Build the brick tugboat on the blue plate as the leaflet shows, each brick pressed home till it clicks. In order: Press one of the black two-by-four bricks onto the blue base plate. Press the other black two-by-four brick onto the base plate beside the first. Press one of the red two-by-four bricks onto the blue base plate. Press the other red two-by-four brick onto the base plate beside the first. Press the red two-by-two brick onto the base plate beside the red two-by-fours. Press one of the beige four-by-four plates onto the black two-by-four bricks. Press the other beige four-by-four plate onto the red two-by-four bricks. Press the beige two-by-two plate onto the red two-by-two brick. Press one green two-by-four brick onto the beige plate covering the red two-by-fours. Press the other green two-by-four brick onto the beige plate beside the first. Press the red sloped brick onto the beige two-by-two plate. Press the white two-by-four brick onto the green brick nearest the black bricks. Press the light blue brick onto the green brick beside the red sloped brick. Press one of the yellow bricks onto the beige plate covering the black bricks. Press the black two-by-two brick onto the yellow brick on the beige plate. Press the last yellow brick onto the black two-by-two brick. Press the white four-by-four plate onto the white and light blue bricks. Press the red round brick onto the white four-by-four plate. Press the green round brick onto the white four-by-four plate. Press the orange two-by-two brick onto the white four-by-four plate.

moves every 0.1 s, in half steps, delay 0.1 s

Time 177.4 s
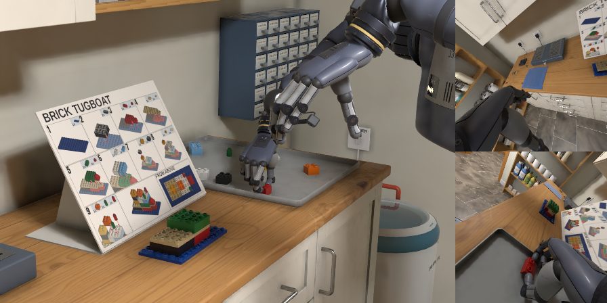C516 R525647682500600500453501412016t517525607i517567608m506543569r491540561l479539555e588552739 L535568514500600500598500520096t515512623i521394624m504394625r487393622l472396602e616544466

R486448473500520500500
R476460456500532500500m500500497r499500497l500501498
R469472446500538500500
R468484444500538500500m500500497r499501498l500500498
R469494446500538500500m500501498l500501498
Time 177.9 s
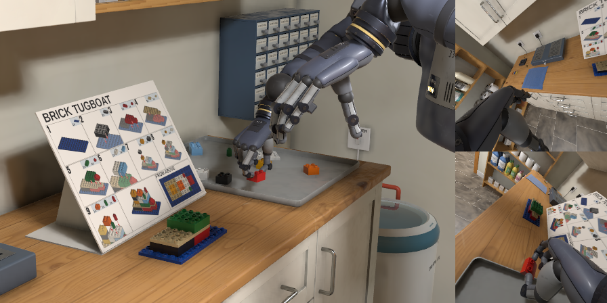C516 R520636672500600501433501426016t517525607i517567608m506543565r490540558l479541553e589552739 L535568514500600500598500520096t515512623i521394624m504394625r487393622l472396602e616544466

R468494444500540500500
R466492441498544501500m500501499r500501499e432510477 Le499500498
R462492436498548501500
R461494430498552501500
R455490426500554503500r500502499
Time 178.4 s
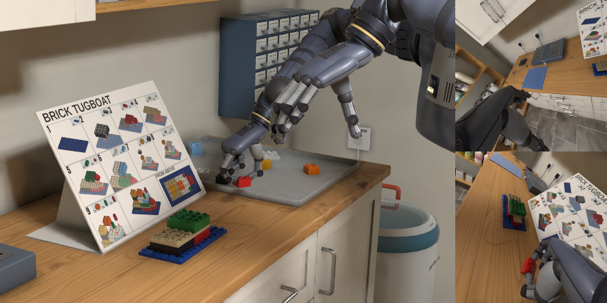C516 R511634656501600500409501458016t517525607i517567608m506545563r490542557l478542551e571554733 L535568514500600500598500520096t515512623i521394624m504394625r487393622l472396602e616544466

R456490423500556500500
R456492423500556500500
R456492423500556500500
R457492425500556500500e413518397
R458494427500554500500
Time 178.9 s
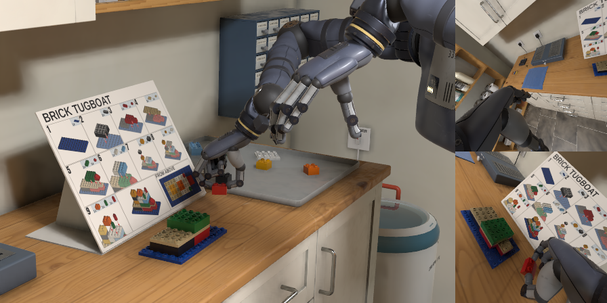C516 R497632633500600499401500514016t517525607i517567608m506545563r490543556l478542551e539561707 L535568514500600500598500520096t515512623i521394624m504394625r487393622l472396602e616544466

R461498430501550502500
R470508443501540502500
R480512461500528500500
R490510482500514500500
hold
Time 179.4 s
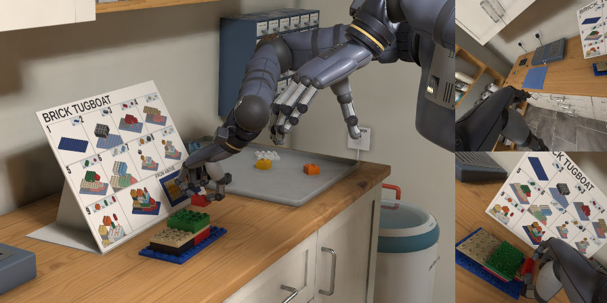C516 R490633620500600500411500545016t517525607i517567608m506545563r490543556l478542551e529566686 L535568513500600500598500520096t515512623i521394624m504394625r487393622l472396602e616544466

hold
R501500502500500500500
hold
R500506500500502500500
R501514502
